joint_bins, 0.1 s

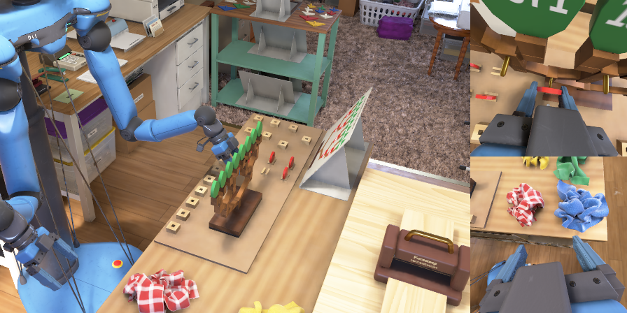R joints 55 0 130 39 -109 -50, 389 -428 167, 61 16 -78, 26 -97 0, 94. L joints 3 12 108 2 -82 -2, 620 236 127, 60 0 -80, 0 -100 0, 45. Torso joints 665. Base. Camera 1136 -1088 1204, -30 75 -59, 92 39 3

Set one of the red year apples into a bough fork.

128 128 128 128 128 128 255 128 130 125 128 129 128 95 128 128 128 128
